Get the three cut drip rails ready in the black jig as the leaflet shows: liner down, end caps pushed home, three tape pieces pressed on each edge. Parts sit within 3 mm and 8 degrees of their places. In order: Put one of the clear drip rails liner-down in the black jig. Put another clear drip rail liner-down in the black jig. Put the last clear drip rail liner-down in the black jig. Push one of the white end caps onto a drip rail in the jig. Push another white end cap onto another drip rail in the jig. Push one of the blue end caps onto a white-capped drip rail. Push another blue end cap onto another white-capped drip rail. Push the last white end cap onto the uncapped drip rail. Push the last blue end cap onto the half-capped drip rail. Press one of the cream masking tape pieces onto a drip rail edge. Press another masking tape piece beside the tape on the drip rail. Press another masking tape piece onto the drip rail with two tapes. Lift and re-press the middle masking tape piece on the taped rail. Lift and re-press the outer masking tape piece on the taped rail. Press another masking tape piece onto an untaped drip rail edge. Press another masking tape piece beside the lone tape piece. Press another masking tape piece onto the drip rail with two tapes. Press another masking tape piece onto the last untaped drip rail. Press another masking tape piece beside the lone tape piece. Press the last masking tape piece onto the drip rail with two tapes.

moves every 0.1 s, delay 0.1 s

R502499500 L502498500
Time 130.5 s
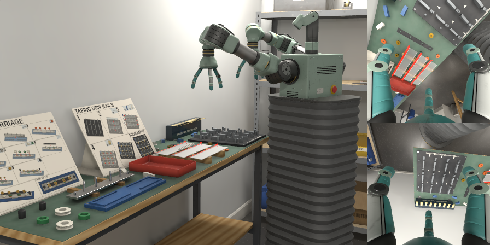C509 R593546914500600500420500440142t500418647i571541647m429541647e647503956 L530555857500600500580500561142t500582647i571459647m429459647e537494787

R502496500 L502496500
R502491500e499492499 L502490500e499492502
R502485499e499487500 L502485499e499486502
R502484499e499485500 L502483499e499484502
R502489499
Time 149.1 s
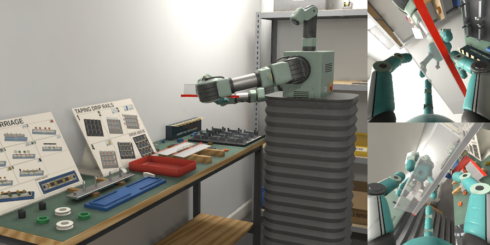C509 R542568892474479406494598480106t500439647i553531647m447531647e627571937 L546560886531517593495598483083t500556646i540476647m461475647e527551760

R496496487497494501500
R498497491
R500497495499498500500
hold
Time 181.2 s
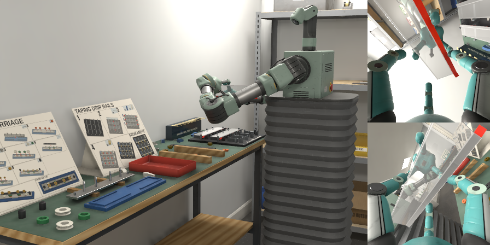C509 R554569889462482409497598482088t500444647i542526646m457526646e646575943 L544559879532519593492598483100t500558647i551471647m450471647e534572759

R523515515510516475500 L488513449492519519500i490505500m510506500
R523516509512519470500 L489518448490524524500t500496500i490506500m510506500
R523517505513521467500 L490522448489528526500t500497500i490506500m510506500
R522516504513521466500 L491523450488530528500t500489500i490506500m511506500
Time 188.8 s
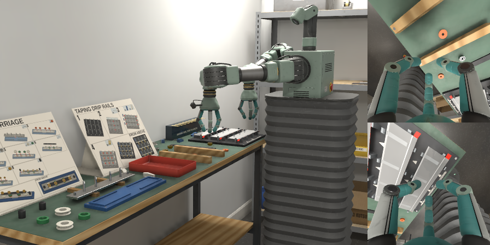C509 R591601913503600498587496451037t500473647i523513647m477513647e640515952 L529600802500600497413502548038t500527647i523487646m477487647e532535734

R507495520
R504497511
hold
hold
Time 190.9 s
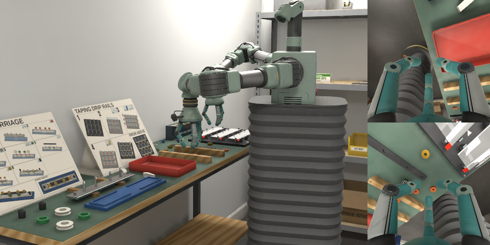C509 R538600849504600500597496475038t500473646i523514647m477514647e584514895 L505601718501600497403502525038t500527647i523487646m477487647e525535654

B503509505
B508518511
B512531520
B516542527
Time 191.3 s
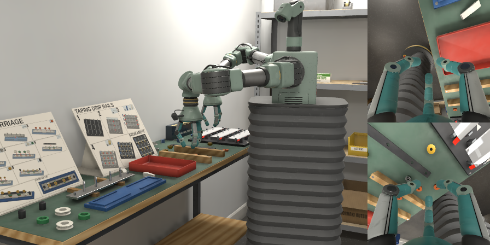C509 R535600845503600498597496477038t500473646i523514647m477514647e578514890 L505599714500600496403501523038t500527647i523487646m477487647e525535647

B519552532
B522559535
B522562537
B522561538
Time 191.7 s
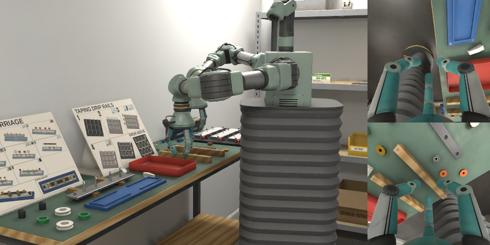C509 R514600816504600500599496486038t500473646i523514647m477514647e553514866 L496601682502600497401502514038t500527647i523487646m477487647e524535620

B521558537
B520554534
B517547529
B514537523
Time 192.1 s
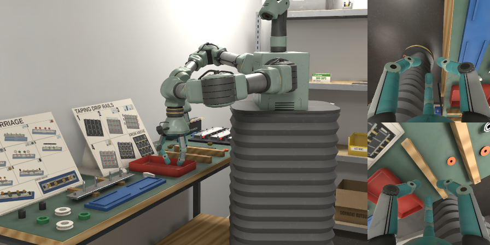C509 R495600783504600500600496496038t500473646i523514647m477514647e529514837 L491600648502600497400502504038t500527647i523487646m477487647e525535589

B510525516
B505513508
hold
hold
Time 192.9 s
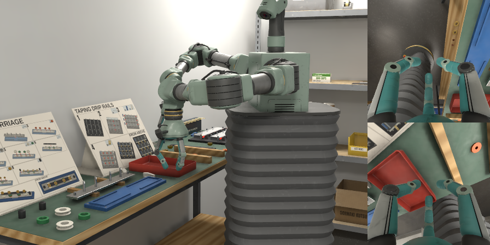C509 R487600768504600500600496501038t500473646i523514647m477514647e519514823 L491600633502600497400502499038t500527647i523487646m477487647e526535574

hold
hold
hold
hold
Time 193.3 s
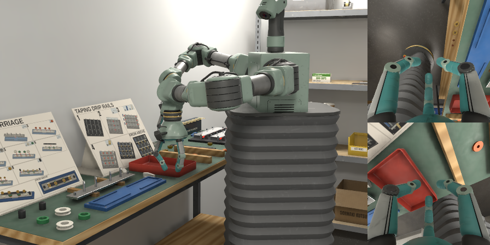C509 R487600766504600500600496501038t500473646i523514647m477514647e518514822 L490600631502600497400502499038t500527647i523487646m477487647e526535574

hold
hold
R496499495500497500500
R490500490501492501500
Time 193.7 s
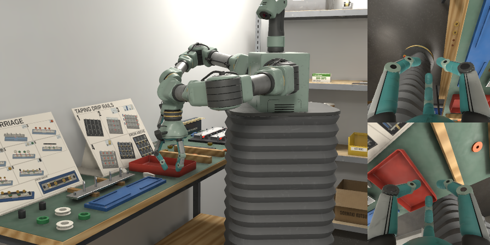C509 R487600767504600500600496501038t500473646i523514647m477514647e519514822 L490600632502600497400502499038t500527647i523487646m477487647e526535574

R478501481501485502500
R468503473502478502500
R456504464502470503500
R447506456503463503500
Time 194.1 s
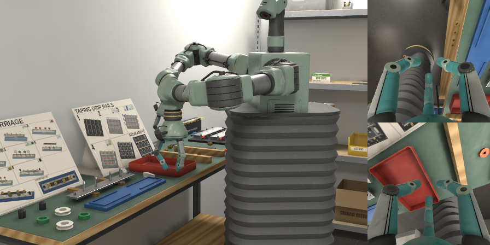C509 R481601762503600502599497514038t500473646i523514647m477514647e513513817 L490600632502600497400502499038t500527647i523487646m477487647e526535574

R441506451503459504500
R440506449503458504500
R442508451502461505500
R446512454502465504500
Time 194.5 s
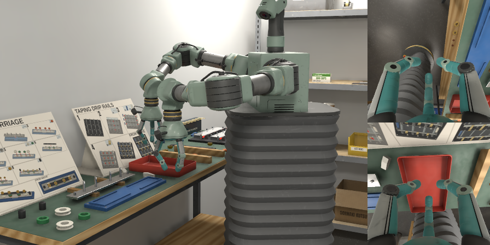C509 R463603748498600505584499554038t500473646i523514647m477514647e499514798 L490600632502600497400502499038t500527647i523487646m477487647e526535574

R452517461502472504500
R458521466501479503500
R467524474501487502500
R475524480
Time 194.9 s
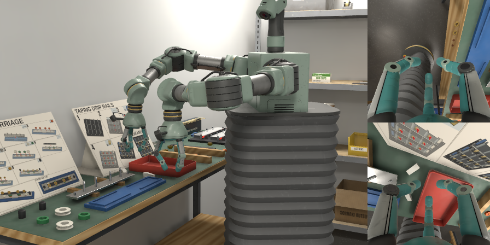C509 R446608734493600506561500579038t500473646i523514647m477514647e491519780 L490600632502600497400502499038t500527647i523487646m477487647e526535574

R484519487
R490514492
hold
hold
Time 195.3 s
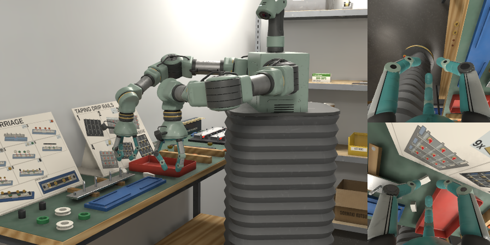C509 R438615728492600506557499582038t500473646i523514647m477514647e488526771 L490600631502600497400502499038t500527647i523487646m477487647e526535574

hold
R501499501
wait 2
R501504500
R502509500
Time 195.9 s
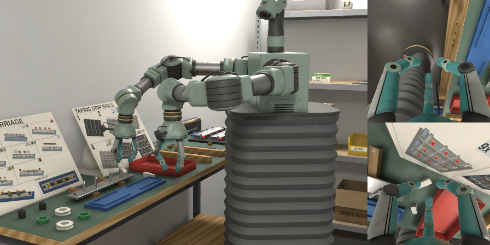C509 R438616728492599506557500582038t500473646i523514647m477514647e488527770 L490600632502600497400502499038t500527647i523487646m477487647e526535574

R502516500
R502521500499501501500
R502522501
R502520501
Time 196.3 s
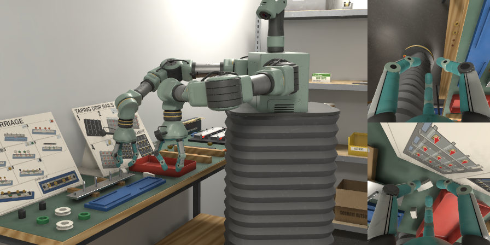C509 R438622727492599506557500582038t500473646i523514647m477514647e488531769 L490600631502600497400502499038t500527647i523487646m477487647e526535574

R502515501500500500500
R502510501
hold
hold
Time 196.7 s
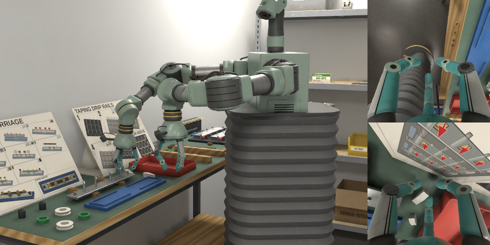C509 R438627727492599506557500582038t500473646i523514647m477514647e488535768 L490600632502600497400502499038t500527647i523487646m477487647e526535574

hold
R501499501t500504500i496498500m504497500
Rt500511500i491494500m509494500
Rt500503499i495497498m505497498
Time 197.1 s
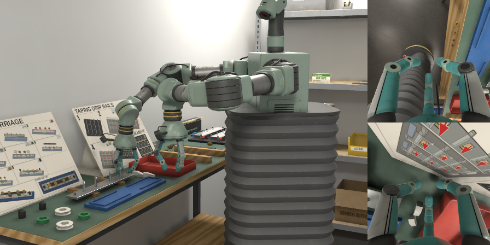C509 R438627727492599506557500582034t500474647i522513647m478513647e488535768 L490600632502600497400502499038t500527647i523487646m477487647e526535574

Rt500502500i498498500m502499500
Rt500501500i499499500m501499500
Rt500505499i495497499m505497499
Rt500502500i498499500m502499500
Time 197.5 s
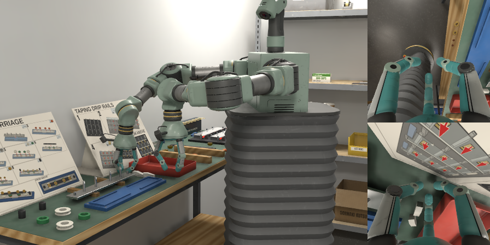C509 R438627727492599506557500582024t500479646i517510647m483510647e488535768 L490600632502600497400502499038t500527647i523487646m477487647e526535574

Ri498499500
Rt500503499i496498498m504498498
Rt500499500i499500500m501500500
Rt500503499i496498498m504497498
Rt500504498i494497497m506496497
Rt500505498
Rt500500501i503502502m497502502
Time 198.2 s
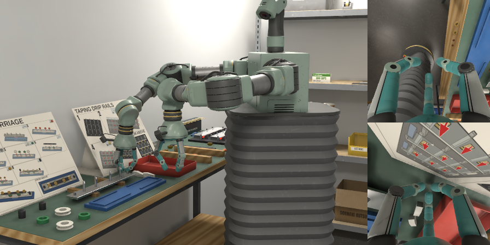C509 R438627727492599506557500582012t500484645i511506644m489506644e488535768 L490600632502600497400502499038t500527647i523487646m477487647e526535574

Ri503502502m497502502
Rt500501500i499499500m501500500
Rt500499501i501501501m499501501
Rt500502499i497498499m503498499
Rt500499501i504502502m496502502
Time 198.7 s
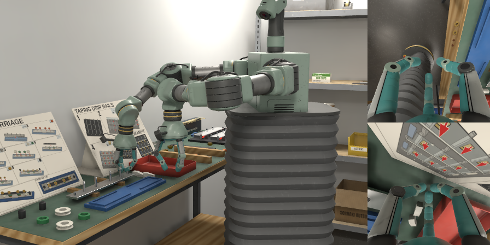C509 R438627727492599506557500582009t500485645i510506645m490506645e488535768 L490600632502600497400502499038t500527647i523487646m477487647e526535574

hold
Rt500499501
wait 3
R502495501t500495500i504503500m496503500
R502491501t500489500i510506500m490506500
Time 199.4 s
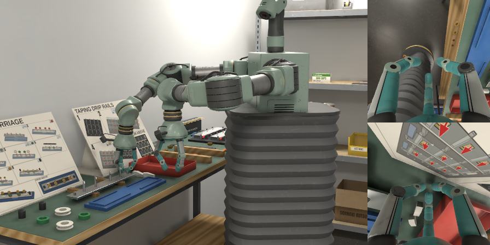C509 R438627727492599506557500582015t500484646i514508646m486508646e488535768 L490600632502600497400502499038t500527647i523487646m477487647e526535574

R502484501500497499500
R503479501500493498500
R504472500499486495500
R505468499499478492500
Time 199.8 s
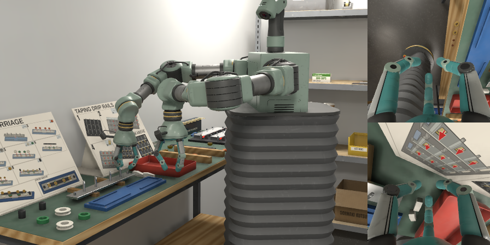C509 R438623727493600505553500584037t500474646i523513646m477513646e488533769 L490600632502600497400502499038t500527647i523487646m477487647e526535574

R506465497498469488500
R508466496498463486500
R511472494498461486500
R514480493498464487500
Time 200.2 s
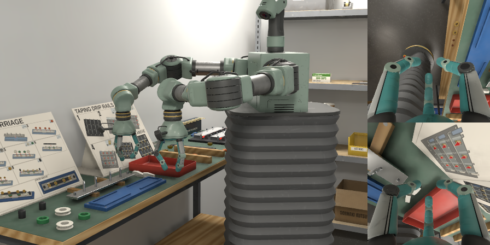C509 R440613726504600503523496597038t500473646i523514646m477514646e488527768 L490600632502600497400502499038t500527647i523487646m477487647e526535574

R517493491499471489500
R520504490499479492500
R521514490500487495500
R521518490
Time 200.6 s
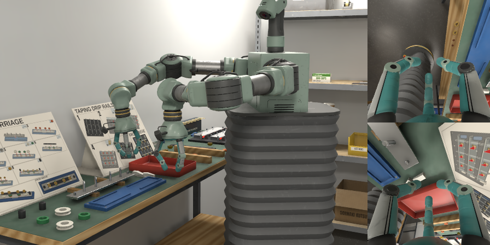C509 R445610723514599504491497600038t500473646i523514646m477514646e488526764 L490600631502600497400502499038t500527647i523487646m477487647e526535574

R517517492
R513513495
R508507497
hold
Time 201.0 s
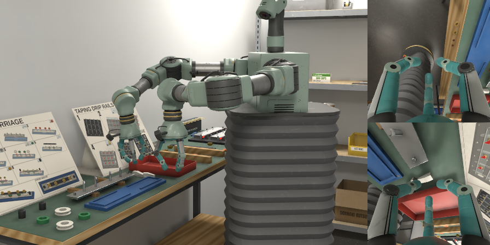C509 R450616720515599505487497599038t500473646i523514646m477514646e487528763 L490600632502600497400502499038t500527647i523487646m477487647e526535574

hold
hold
R501504501
R501509501
R502517501
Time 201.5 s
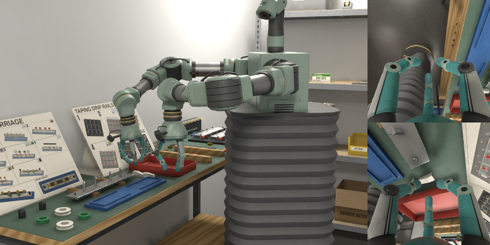C509 R451617720515599505487497599038t500473646i523514646m477514646e487529763 L490600632502600497400502499038t500527647i523487646m477487647e526535574

R502521501
R502522501
R501520501
R501514501
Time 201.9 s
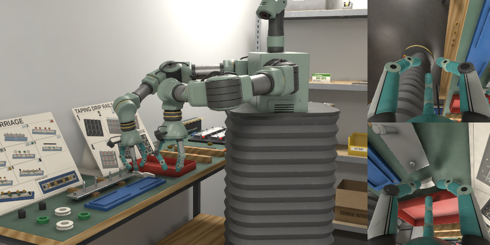C509 R451623720516599505487497599038t500473646i523514646m477514646e487534762 L490600632502600497400502499038t500527647i523487646m477487647e526535574

R502510501
hold
hold
hold
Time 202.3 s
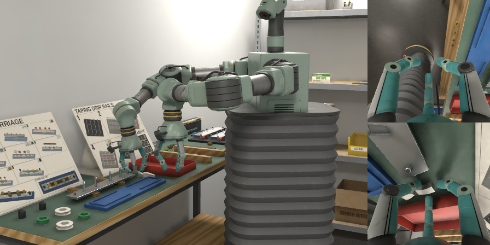C509 R451627720516599505487497599038t500473646i523514646m477514646e487537761 L490600632502600497400502499038t500527647i523487646m477487647e526535574

Rt500504500i497498500m503498500
Rt500511500i490494500m510494500
Rt500502499i497498499m503498499
Rt500502500i499499500m501499500
Rt500502500i498499500m502499500
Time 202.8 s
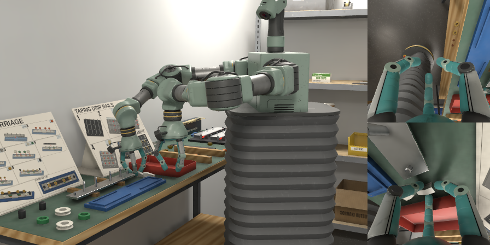C509 R451628720515599505487497599024t500480646i518510646m482510646e487537761 L490600632502600497400502499038t500527647i523487646m477487647e526535574

Rt500505499i495497499m505497499
Rt500502500i498499500m502499500
hold
Rt500502500i497498499m503498499
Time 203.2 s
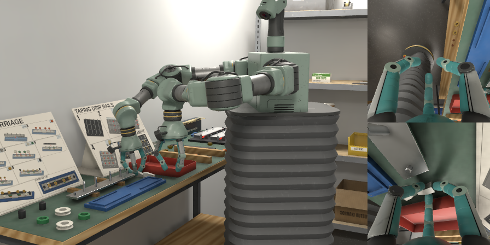C509 R451628719515599505487497599020t500482646i516509646m484509646e487537761 L490600632502600497400502499038t500527647i523487646m477487647e526535574

Rt500504499i495497498m505497498
Ri494497498m506497498
Rt500504498
Rt500504498m505497498
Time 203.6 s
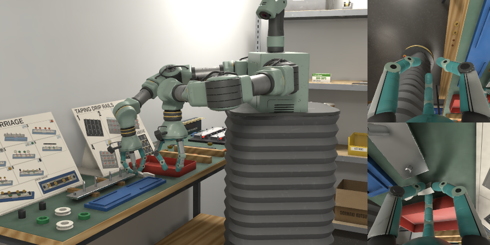C509 R451628720515599505487497599017t500483646i514508645m486508645e487537761 L490600632502600497400502499038t500527647i523487646m477487647e526535574

Rt500505498i496497498
hold
Ri495497498m505496498
hold
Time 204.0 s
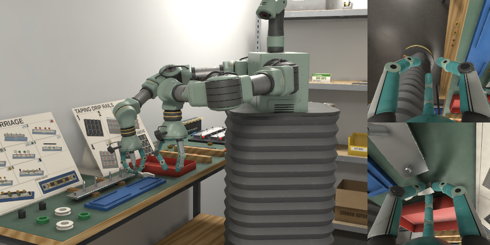C509 R451628720515599505487497599016t500484646i514508645m486509645e487537761 L490600632502600497400502499038t500527647i523487646m477487647e526535574

hold
Rm505496497
Ri495497497
R502499502
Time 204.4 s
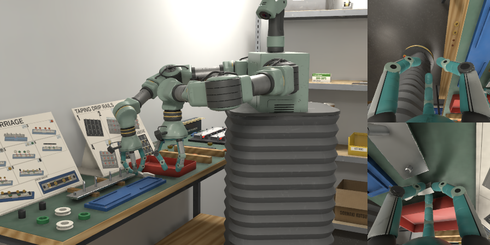C509 R451628720515599505487497599016t500484646i514508646m486508646e487537761 L490600632502600497400502499038t500527647i523487646m477487647e526535574

Rt500505498m505496497
hold
hold
hold
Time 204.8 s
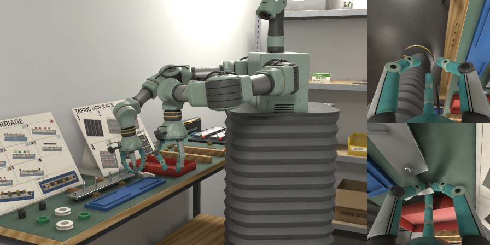C509 R451628720515599505487497599016t500484646i513508645m486508645e487537761 L490600632502600497400502499038t500527647i523487646m477487647e526535574

R501495501 L499499508500505500500
R501491501 L496500517501511501500
R500482502 L491501533502521501500
R498474503 L486502547502531501500
R494462507 L480503563503542502500
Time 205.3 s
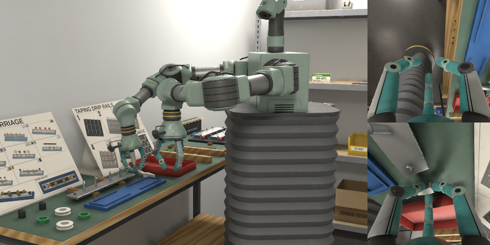C509 R451626720515599505487497599016t500484646i513508645m486508645e487536761 L489600636501600498400501509038t500527647i523487646m477487647e523535576

R491455513 L477503574504549502500
R493453523 L475504581504554503500
R502456532 L475504583504556504500
R518465542 L474504584504556505500
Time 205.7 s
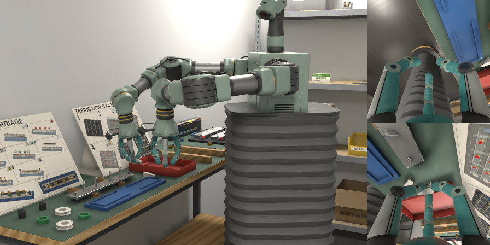C509 R448613723515599505487497599016t500484646i513508645m486508645e488527765 L482602657499600502417499556038t500527647i523487646m477487647e508535592

R534474550 L474504584503556505500
R549482555 L475506581503553506500
R558487558m505495497 L476509577503549506500
R563490559e533481570 L479514569503540505500
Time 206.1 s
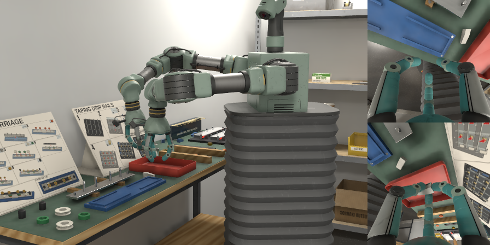C509 R456604737515599505487497599016t500484646i513508645m486508645e492517782 L473604684497600506465493593038t500527647i523487646m477487647e496534614

R564492558e537484566 L482520560502531504500
R560492552e538490560 L486525546501519503500
R553493545e537501554 L489526534501510502500
R540494534e530506542 L493522523501504501500
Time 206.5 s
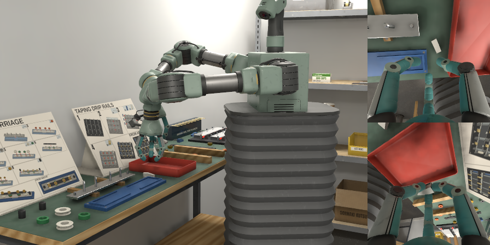C509 R476601756515599505487497599016t500483646i513508645m486508645e504511805 L466610705496599510504491599038t500527647i523487646m477487647e491537634

R529496524e522506529 L496516514
R517497513e512502515 L498509507
hold
L501500500
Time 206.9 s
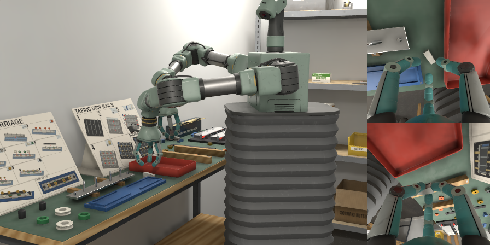C509 R486600766515599504487497599016t500483646i513508645m486508645e513512817 L464616712496599510507490599038t500527647i523487646m477487647e491542641

hold
Ri496497498
hold
hold
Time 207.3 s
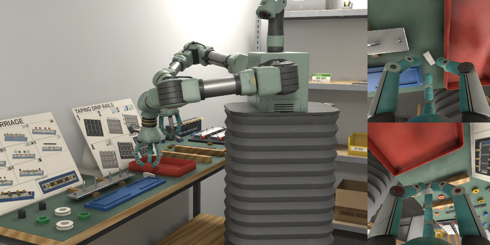C509 R487600766515599505487497599016t500483646i513508645m486508645e514512817 L464617712496599511507490599038t500527647i523487646m477487647e491542641

hold
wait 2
R501498498 L501498497
R501498497
hold
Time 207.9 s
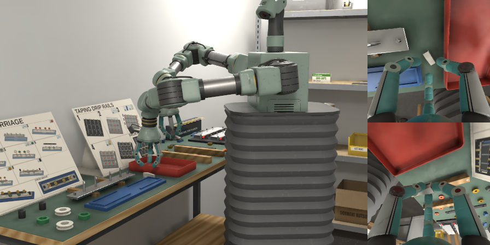C509 R487600766515599505487497599016t500483646i513507645m486508645e513512817 L464617712496599511507490599038t500527647i523487646m477487647e491542641

hold
hold
R501499499 L501504499
L501509499
L501517499
